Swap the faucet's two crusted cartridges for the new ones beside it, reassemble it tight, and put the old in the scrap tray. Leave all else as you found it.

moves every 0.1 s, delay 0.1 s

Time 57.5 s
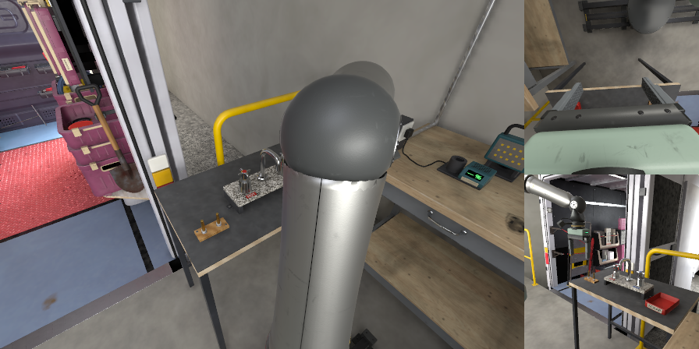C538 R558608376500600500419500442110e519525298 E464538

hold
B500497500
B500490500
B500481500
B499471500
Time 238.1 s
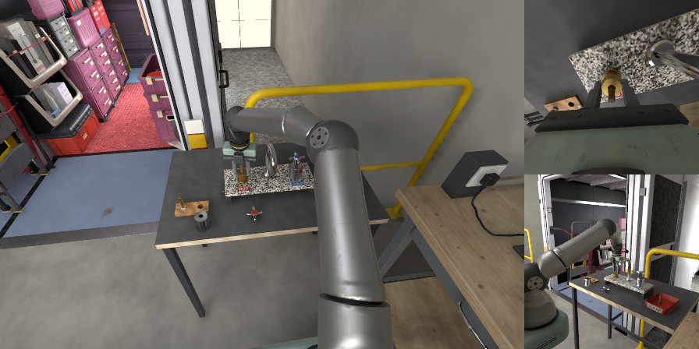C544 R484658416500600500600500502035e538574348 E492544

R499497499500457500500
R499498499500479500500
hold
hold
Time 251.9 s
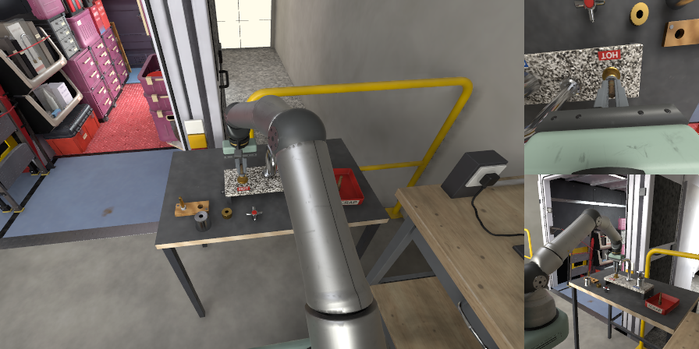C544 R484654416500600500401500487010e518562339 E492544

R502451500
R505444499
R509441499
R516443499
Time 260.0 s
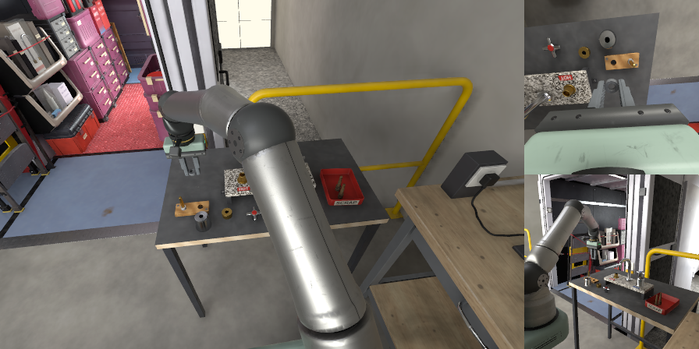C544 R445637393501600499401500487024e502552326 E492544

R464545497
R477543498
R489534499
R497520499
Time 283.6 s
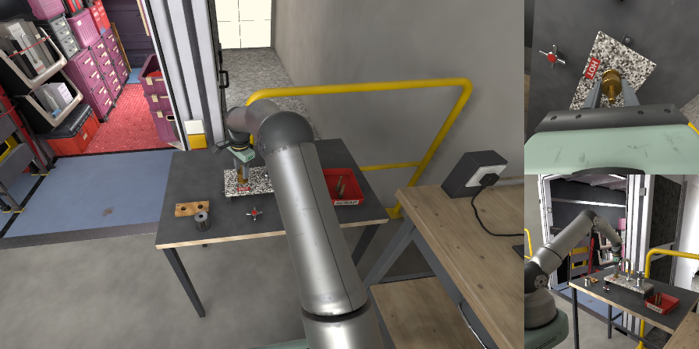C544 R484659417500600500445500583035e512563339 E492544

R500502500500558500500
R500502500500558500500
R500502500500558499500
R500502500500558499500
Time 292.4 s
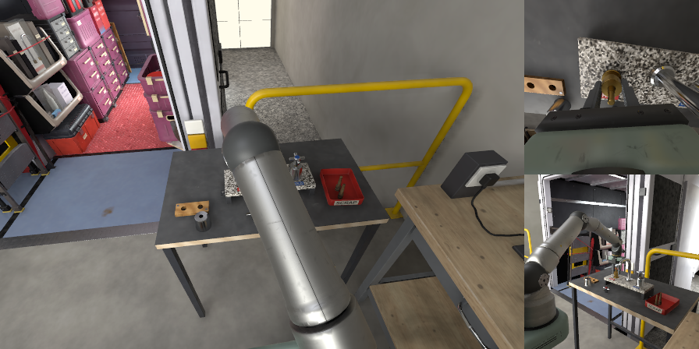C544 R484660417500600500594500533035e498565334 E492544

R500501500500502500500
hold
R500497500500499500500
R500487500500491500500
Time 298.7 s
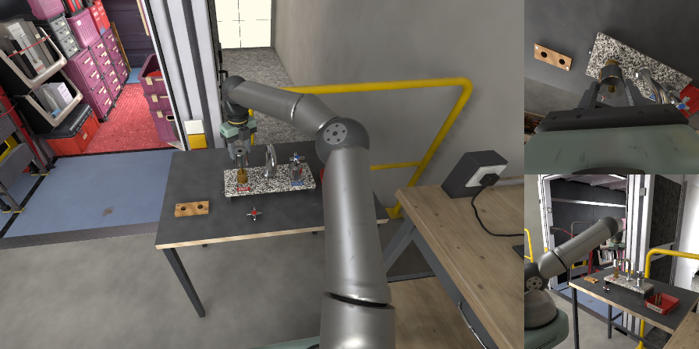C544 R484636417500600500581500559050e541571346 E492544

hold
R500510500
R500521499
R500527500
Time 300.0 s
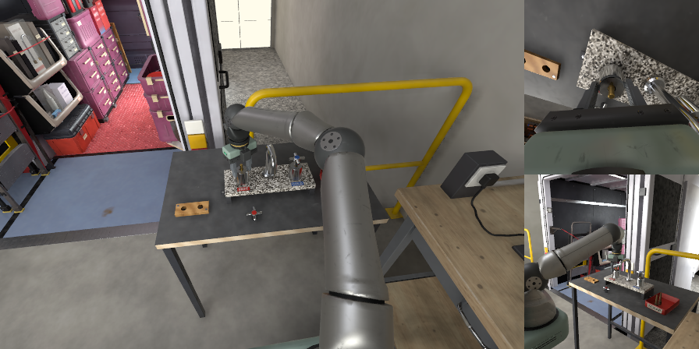C544 R484656417501600500581499559050e542578350 E492544

R499504500500548501500e497496498
R499504500500557501500e494492497
R499504500500558501500e493492497
R499504500500557501500
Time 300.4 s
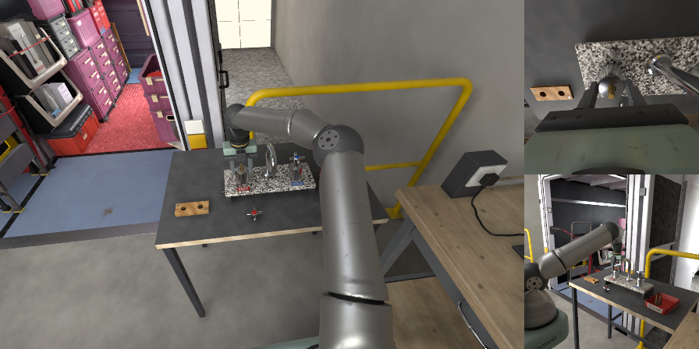C544 R484656417500600500600500505050e540576349 E492544

R499504500500557501500
R499504500500558501500
R499504500500558501500
R499504500500558501500
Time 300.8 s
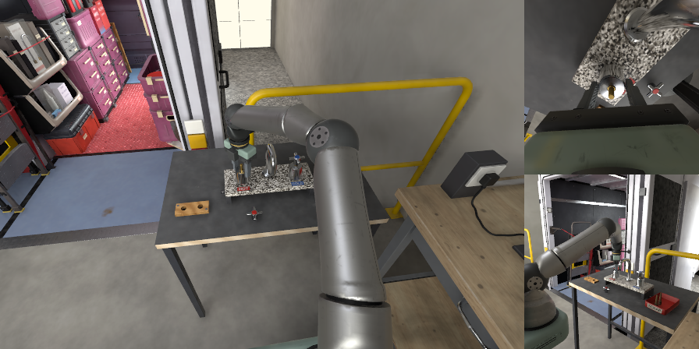C544 R484656417500600500568500426050e536572347 E492544

R499504500500557501500e491494497
R499504500500558500500e491495497
R499504500500558500500
R499504500500557500500
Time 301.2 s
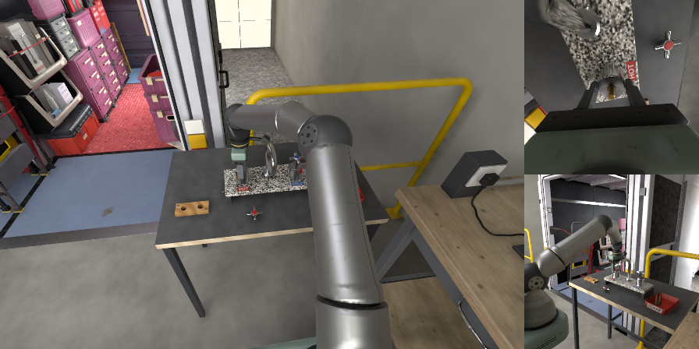C544 R484656417500600500486500401050e531568346 E492544

R500503500500557500500
R499503500500558500500
R499503500500558500500
R499503500500558500500
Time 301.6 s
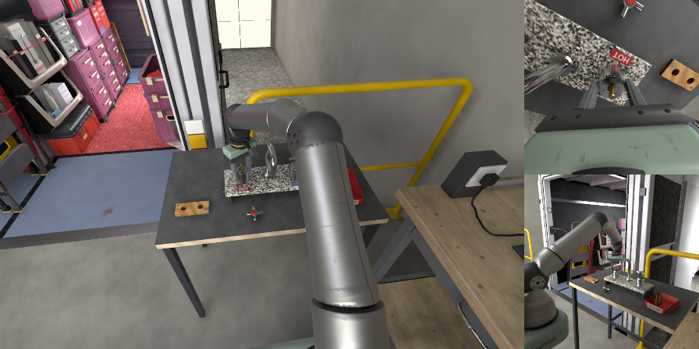C544 R484656417500600500415500447050e525565343 E492544

R499503500500558500500e489497496
R499503500500558500500
R499503500500557500500
R499503500500557500500
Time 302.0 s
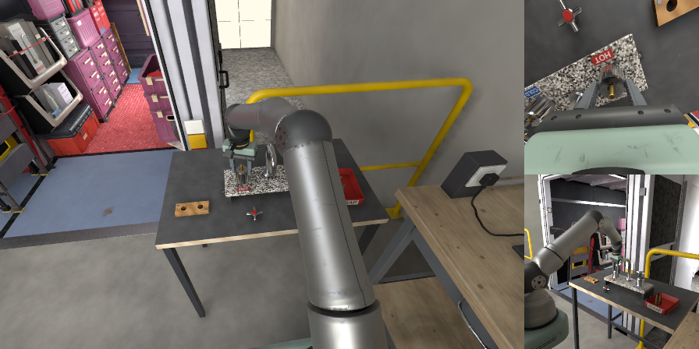C544 R484657417500600500405500532050e520563341 E492544

R499503500500558500500
R499503500500558500500
R499503500500558500500
R499503500500558500500
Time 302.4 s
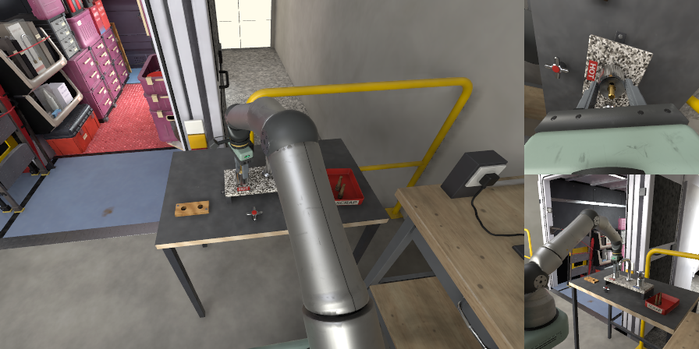C544 R484657417500600500464500593050e513562339 E492544

R499503500500558500500e488500496
R499503500500557500500
R500503500500557500500
R500503500500558500500
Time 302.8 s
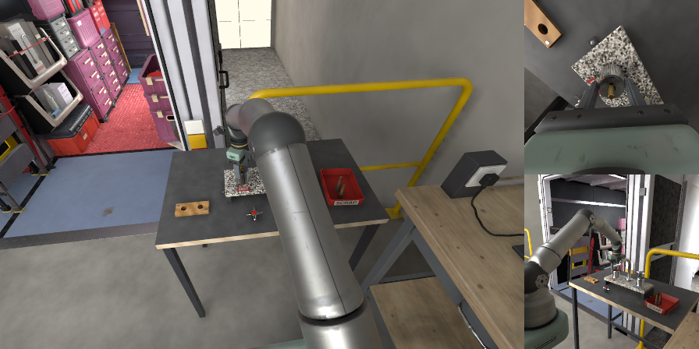C544 R484657417500600500549500587050e508562337 E492544

R500503500500554500500e480504494
R500503500500534500500
hold
hold
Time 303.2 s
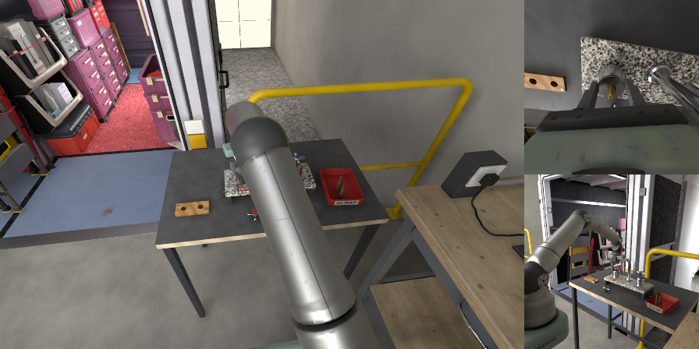C544 R484657417500600500594500533050e501563335 E492544

hold
R500503500500501500510
R500503500500501500509
hold
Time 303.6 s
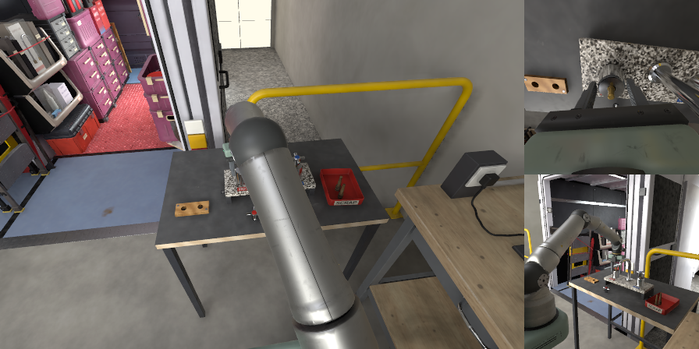C544 R484657417500600500595500531060e501563335 E492544

hold
R500499500500487500500
R500499500500464500500
R500498500500449500500
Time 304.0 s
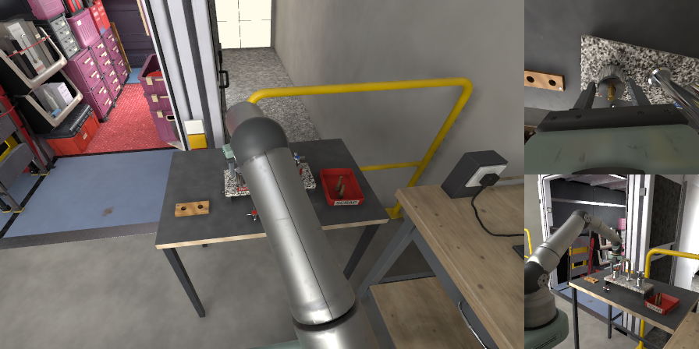C544 R484658416500600500589500546059e501563335 E492544

R499499500500445500500
R499500500500444500500
R500500500500444500500
R500500500500445500500
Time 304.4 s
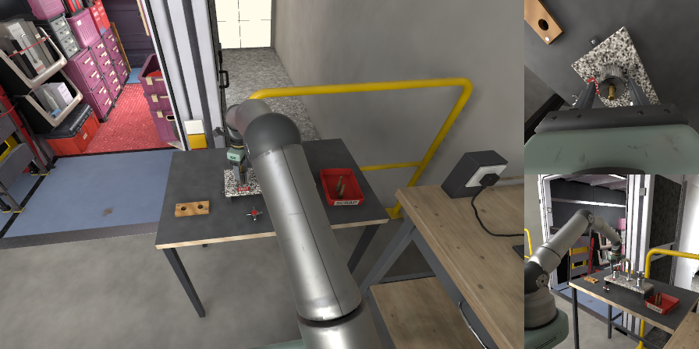C544 R484657416500600500524500597059e507562337 E492544

R500500500500445500500
R500500500500444500500
R500500500500444500500
R500501500500445500500
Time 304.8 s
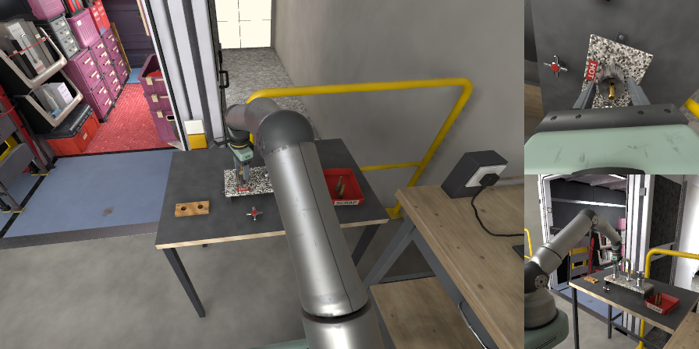C544 R484657417500600500442500582059e512562338 E492544

R500501500500445500500
R500500500500445500500e516504506
R500500500500444500500
R501500500500444500500
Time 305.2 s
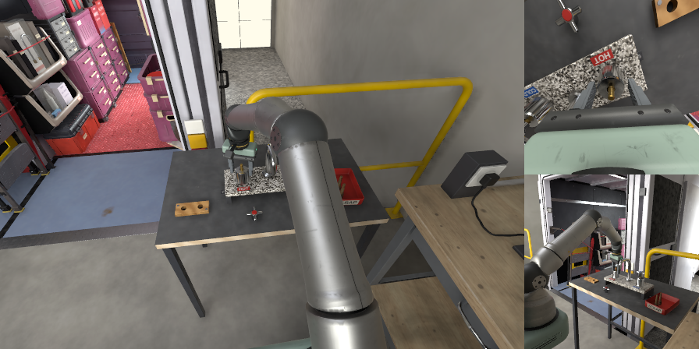C544 R484657417500600500400500510059e519563341 E492544

R500500500500445500500
R499500500500445500500
R500500500500444500500
R500500500500445499500
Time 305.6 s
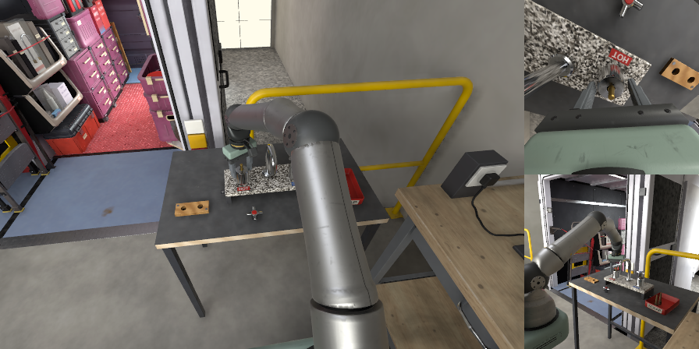C544 R484657417499600500428500431059e524565343 E492544

R500500500500445499500
R500501500500444500500e515507506
R500501500500444500500
R500500500500445500500
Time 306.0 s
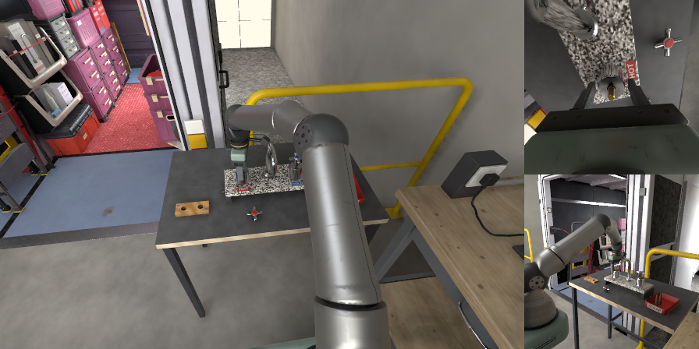C544 R484657417500600500505500400059e530568345 E492544

R499500500500444500500
R501500500500444500500
R500500500500445500500
R500500500500445500500e512511505
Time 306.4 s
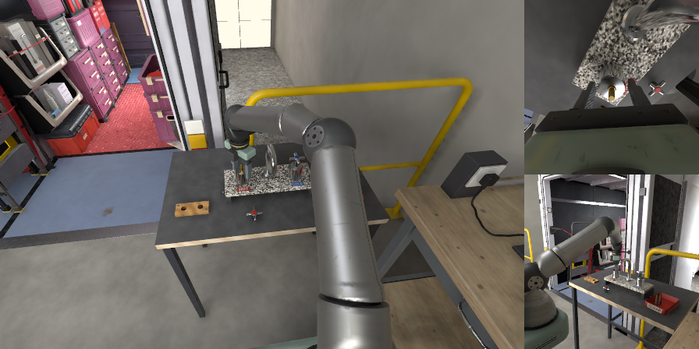C544 R484657417500600500579500439059e535571347 E492544

R500500500500444500500
R500501500500444500500
R499500500500445500500
R500500500500453500500
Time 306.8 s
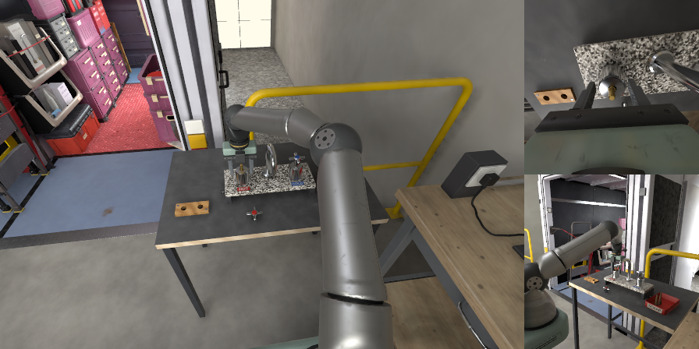C544 R484657417500600500598500520059e539575349 E492544

R500500500500468500500
R500500500500482500460
R500500500500493500460
R499500499500499500460
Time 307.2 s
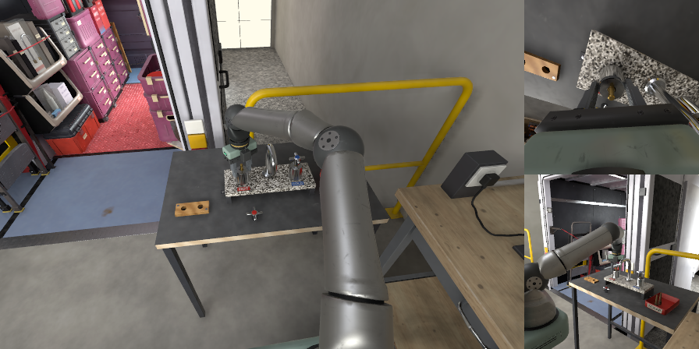C544 R484657417500600500581500559049e541577349 E492544

R499500499500500500490
R500501499500513501490
R500501499500537501490e497496499
R499502499500553500500
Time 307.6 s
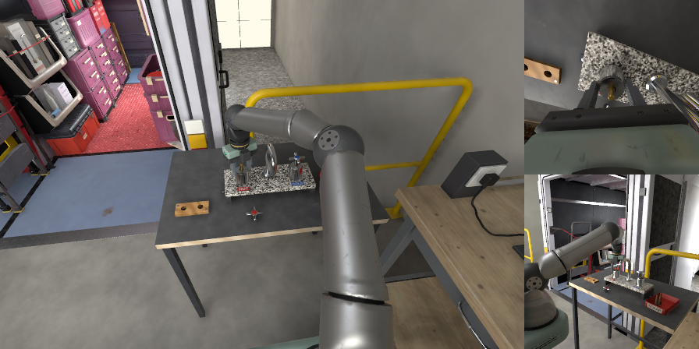C544 R484657417500600500589500546050e541577349 E492544

R499502499499557500500
R499502499499557501500
R499502499500558501500
R499502499500558501500e492493497
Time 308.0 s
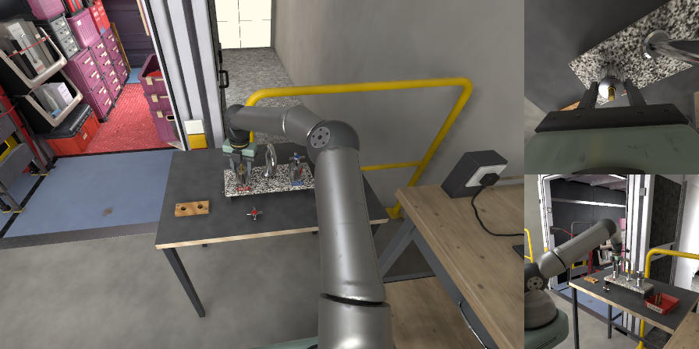C544 R484657417500600500593500463050e537573348 E492544

R499502499500558501500
R499502499500558501500
R498502500500558501500
R498502500500558501500
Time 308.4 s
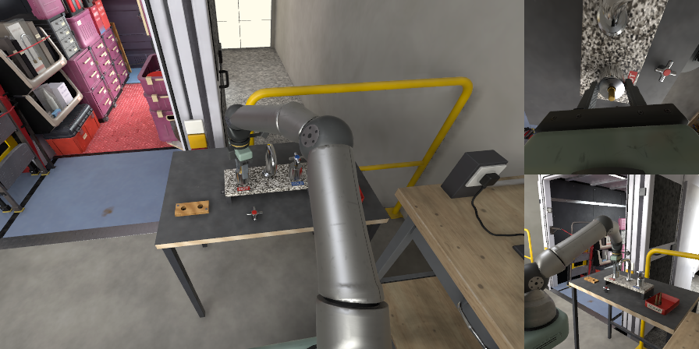C544 R485657417500600500530500405050e533569346 E492544

R498502500500558501500
R499502500500558500500e490494496
R499502500500558500500
R499502500500558500500
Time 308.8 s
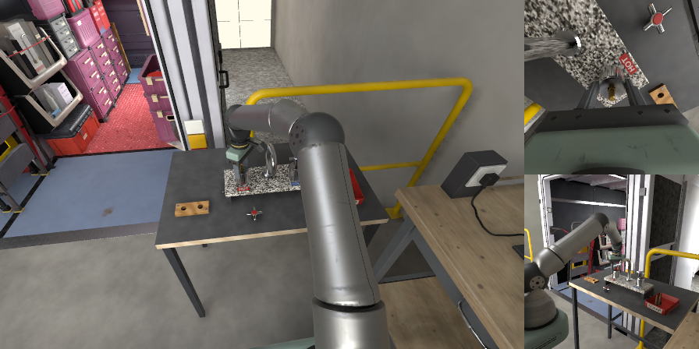C544 R484657417500600500446500416050e528567344 E492544

R499502500500558500500
R499502501500558500500
R499502501500558500500
R499502501500558500500
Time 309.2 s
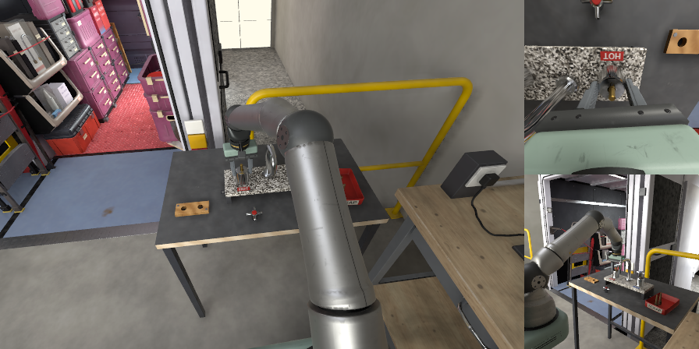C544 R484657417500600500401500488050e521564342 E492544

R499502501500558500500
R500502501500558500500e488499496
R500502501500558500500
R500502501500558500500
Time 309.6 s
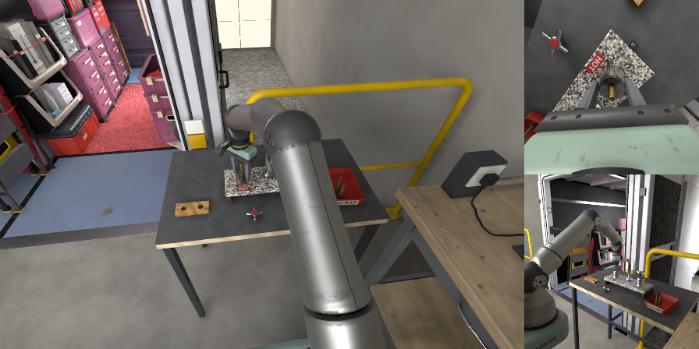C544 R484657417500600500428500569050e516563340 E492544

R500502501500558500500
R500502500500558500500
R500502500500558500500
R500502500500558500500
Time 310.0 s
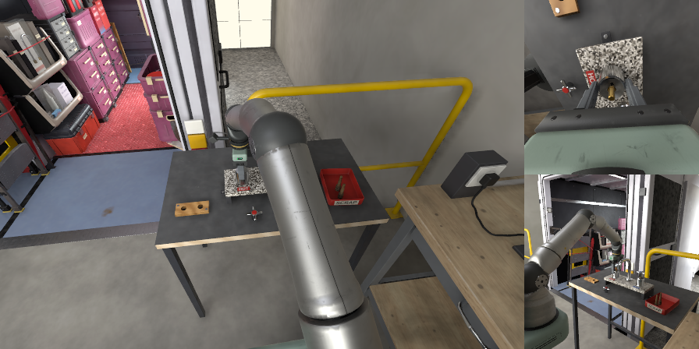C544 R484657417500600500507500600050e509562337 E492544

R500502500500559500500e488502496
R500502500500558500500
R501502500500558500500
R500502500500545500500
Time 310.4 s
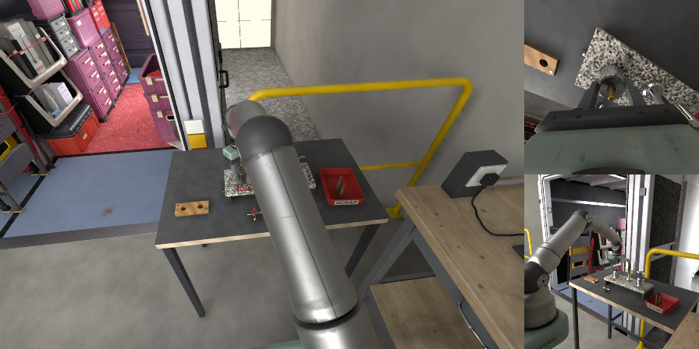C544 R484657417500600500581500558050e503563336 E492544

R500502499500522500500
hold
hold
R500502499500500500510
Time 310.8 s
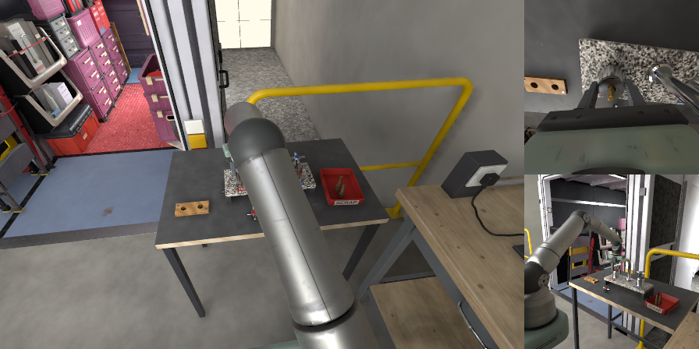C544 R484657417500600500595500532050e500563335 E492544

hold
R500500500500497500500
R500498500500477500500
R500498501500455500500
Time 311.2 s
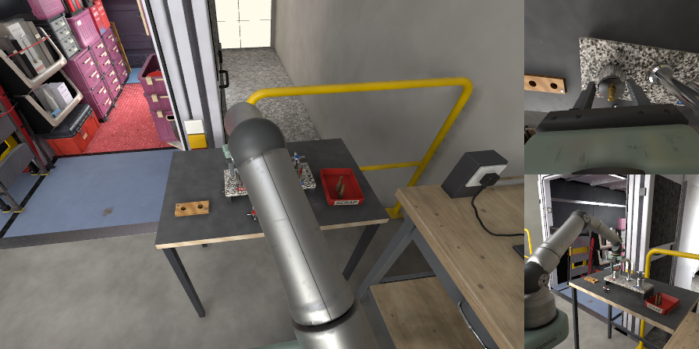C544 R484658416500600500592500539060e500563335 E492544

R500499501500446500500
R500500500500445500500
R500500500500445500500
R500500500500444500500
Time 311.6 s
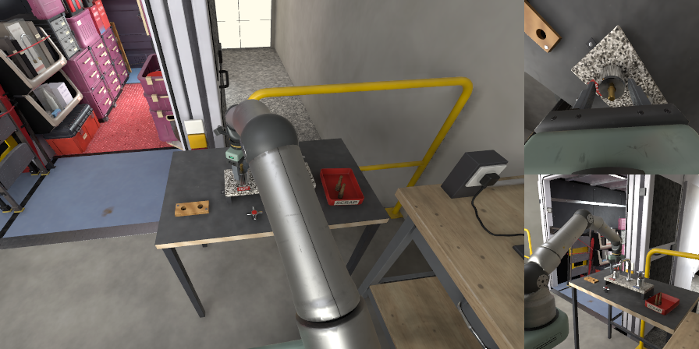C544 R484657417500600500535500594060e505562336 E492544

R500500500500444500500
R500500500500444500500
R500500500500445500500
R500500500500445500500
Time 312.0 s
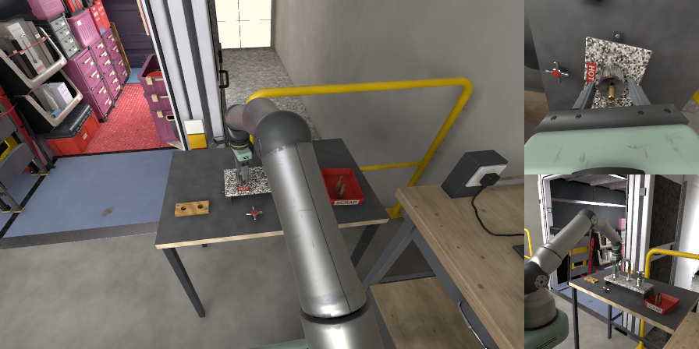C544 R484657417500600500461500592060e511562338 E492544

R500501500500444500500
R500501500500444500500
R500500500500445500500
R500500500500445500500
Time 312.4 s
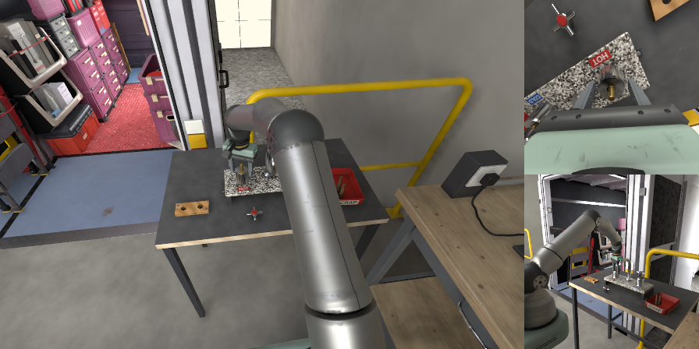C544 R484657417500600500402500520060e517563340 E492544

R500500500500445499500
R500500500500444499500
R500500500500444500500
R500500500500445500500e516506507
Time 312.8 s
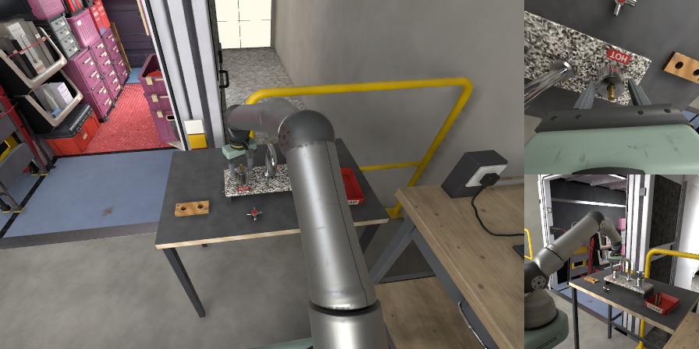C544 R484657417500600500415500448060e522564342 E492544

R500500499500445500500
R500500500500445500500
R500501500500445500500
R500500500500445500500
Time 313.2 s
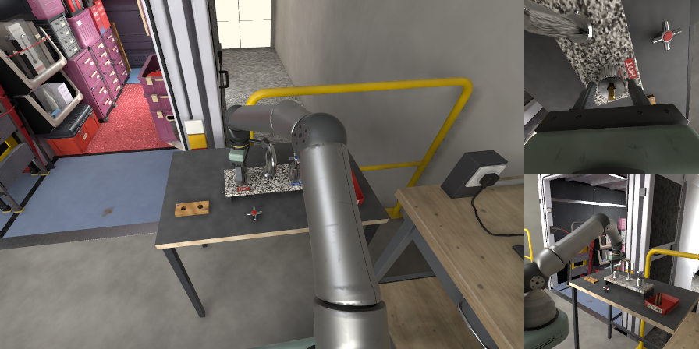C544 R484657417500600500494500400060e529567344 E492544

R500500500500444500500
R500500500500444500500
R500500500500445500500
R500500500500445500500
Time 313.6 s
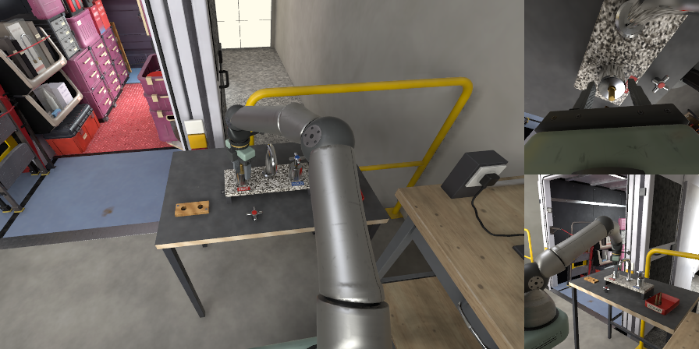C544 R484657417500600500572500431060e534570346 E492544

R500501500500444500500e512510505
R500500500501444500500
R500500500501445500500
R499500500500447500500
